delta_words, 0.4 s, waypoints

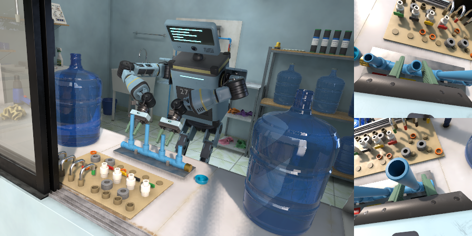R -200 483 1257, -34 74 -58, -86 0 51, 44. L -25 482 1153, -33 75 -58, -87 -1 49, 44. Base. Camera 608, 3 29 96, 100 -10 0

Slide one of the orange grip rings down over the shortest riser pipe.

R right 5 up 4 away 11 L right 5 up 4 away 11 B500500500
